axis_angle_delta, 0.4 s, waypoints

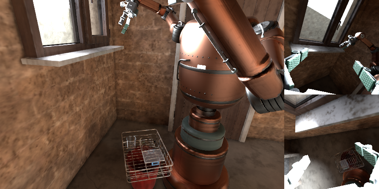R 399 -480 1200, 54 7 -84, -48 -79 -37, 138. L 545 33 1298, 1 -100 -8, -99 -2 15, 138. Camera 885 554 1182, -50 -78 -38, -85 53 2

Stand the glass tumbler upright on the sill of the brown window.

right position: 5.9 1.0 -15.7; rotation: 0.07 -0.97 0.23 15.8
left position: 0.0 0.0 0.0
